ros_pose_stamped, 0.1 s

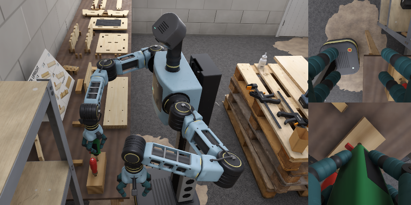R 427 128 178, 0 0 -100, -80 -59 0, 19, tips 19 -17 130, 19 18 131, -19 18 131, -19 -18 131. L 289 436 280, 0 0 -100, 99 -14 0, 54, tips 19 35 131, 19 -35 131, -19 -35 131, -19 35 131. Base. Camera 356 924 1105, -18 -74 -65, -98 20 5
right_pose: {position: {x: 0.4270, y: 0.1277, z: 0.1779}, orientation: {x: 0.893, y: -0.450, z: -0.001, w: 0.000}}
right_gripper: {position: 0.0191}
right_thumb: {thumb_x: 0.0193, thumb_y: -0.0171, thumb_z: 0.1302}
right_index: {index_x: 0.0186, index_y: 0.0182, index_z: 0.1308}
right_middle: {middle_x: -0.0186, middle_y: 0.0181, middle_z: 0.1309}
right_ring: {ring_x: -0.0186, ring_y: -0.0180, ring_z: 0.1306}
left_pose: {position: {x: 0.2891, y: 0.4355, z: 0.2800}, orientation: {x: 0.755, y: 0.656, z: 0.000, w: 0.001}}
left_gripper: {position: 0.0543}
left_thumb: {thumb_x: 0.0186, thumb_y: 0.0354, thumb_z: 0.1314}
left_index: {index_x: 0.0186, index_y: -0.0351, index_z: 0.1313}
left_middle: {middle_x: -0.0186, middle_y: -0.0351, middle_z: 0.1314}
left_ring: {ring_x: -0.0186, ring_y: 0.0354, ring_z: 0.1313}
base: {forward: 0.0000, left: 0.0000, turn_left: 0.000}

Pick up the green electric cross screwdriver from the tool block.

right_pose: {position: {x: 0.4271, y: 0.1278, z: 0.2216}, orientation: {x: 0.893, y: -0.450, z: -0.001, w: 0.001}}
right_gripper: {position: 0.0040}
right_thumb: {thumb_x: 0.0183, thumb_y: 0.0059, thumb_z: 0.1192}
right_index: {index_x: 0.0186, index_y: -0.0173, index_z: 0.1098}
right_middle: {middle_x: -0.0186, middle_y: -0.0174, middle_z: 0.1099}
right_ring: {ring_x: -0.0186, ring_y: 0.0170, ring_z: 0.1101}
left_pose: {position: {x: 0.2888, y: 0.4355, z: 0.2801}, orientation: {x: 0.755, y: 0.656, z: 0.000, w: 0.001}}
left_gripper: {position: 0.0546}
left_thumb: {thumb_x: 0.0186, thumb_y: 0.0355, thumb_z: 0.1317}
left_index: {index_x: 0.0186, index_y: -0.0354, index_z: 0.1313}
left_middle: {middle_x: -0.0186, middle_y: -0.0358, middle_z: 0.1316}
left_ring: {ring_x: -0.0186, ring_y: 0.0357, ring_z: 0.1313}
base: {forward: 0.0000, left: 0.0001, turn_left: 0.000}
